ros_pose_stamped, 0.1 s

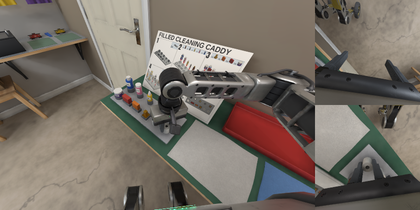R 330 -60 45, 0 1 -100, -23 97 1, 27. L 273 419 206, 0 0 -100, 0 100 0, 110. Base. Head -5 48. Camera 119 -7 415, 67 -6 -74, -9 -100 0
right_pose: {position: {x: 0.3304, y: -0.0600, z: 0.0454}, orientation: {x: 0.116, y: -0.993, z: -0.004, w: 0.001}}
right_gripper: {position: 0.0268}
left_pose: {position: {x: 0.2726, y: 0.4186, z: 0.2055}, orientation: {x: 0.000, y: 1.000, z: 0.000, w: 0.000}}
left_gripper: {position: 0.1100}
base: {forward: 0.0000, left: 0.0000, turn_left: 0.000}
head: {pan: -0.086, tilt: 0.837}

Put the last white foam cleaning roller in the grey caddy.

right_pose: {position: {x: 0.3303, y: -0.0600, z: 0.0393}, orientation: {x: 0.116, y: -0.993, z: -0.004, w: 0.000}}
right_gripper: {position: 0.0240}
